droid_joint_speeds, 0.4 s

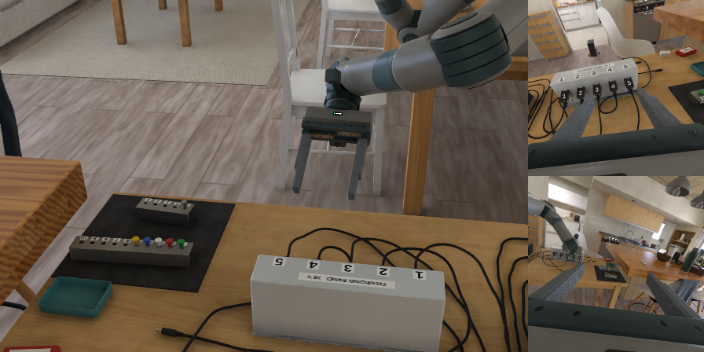R joints 31 27 -3 124 -88 69 -30, 566 -103 377, 32 95 -7, 94 -31 14, 128. L joints 93 69 -120 121 37 -115 -41, 472 628 159, 7 88 -47, 100 -8 0, 90. Torso joints 741. Camera 371 1613 761, 18 -85 -50, -98 -19 -3

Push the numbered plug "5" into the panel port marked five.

done
